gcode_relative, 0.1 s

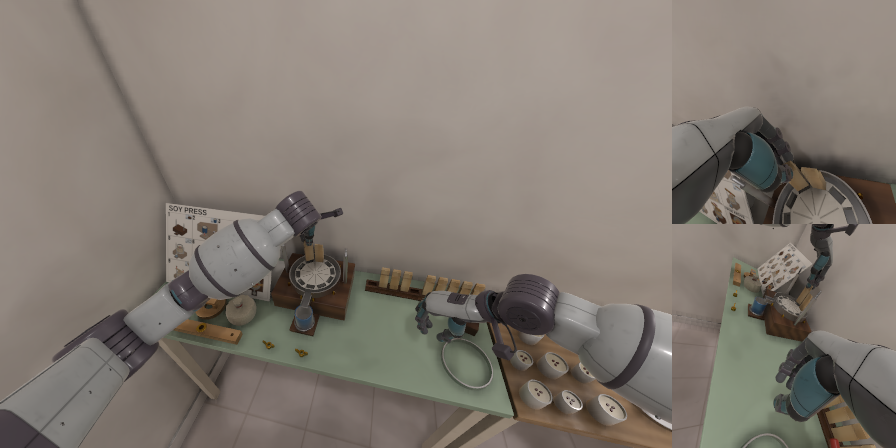R 506 -213 132, 0 0 -100, 62 79 0, 19, tips 21 38 153, 34 78 155, 9 77 155. L 743 167 210, 14 -6 -99, -88 -47 -9, 2, tips 22 -46 153, 33 -70 154, 10 -69 155. Base. Head 6 38. Camera 157 9 744, 78 8 -62, 11 -99 0

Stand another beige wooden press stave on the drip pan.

T1 G91 G1 X0.0 Y0.0 Z0.0 A0.0 B0.0 C0.0 S19.3
T2 G91 G1 X-0.1 Y0.0 Z-1.5 A0.2 B0.3 C0.2 S0.0
